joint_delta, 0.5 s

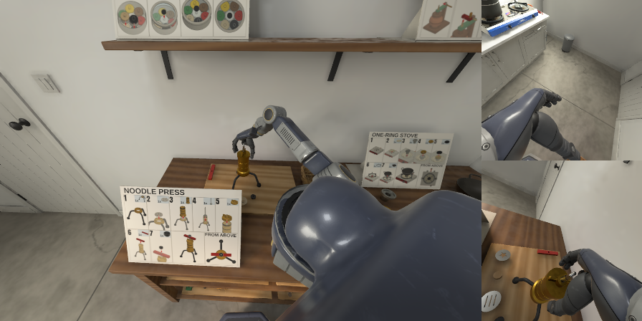R joints 81 71 -63 73 82 -76 -24, 493 -508 230, -1 7 -100, 99 16 0, 73, tips 14 3 124, 24 90 125, 7 90 125, -10 40 62, -22 40 55. L joints 99 85 -41 110 81 -106 107, 366 458 433, 61 -37 -70, -10 -91 40, 96, tips 15 12 123, 21 -106 124, 4 -106 125, -13 -107 122, -28 -104 102. Torso joints 598. Base. Head -47 40. Camera 90 -62 689, 52 -56 -65, -73 -69 0

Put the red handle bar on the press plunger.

R453551570333641395528501t500500500i500500500m500500500r500500503l500500503 L500501501499501499500500 B500500500 E500500
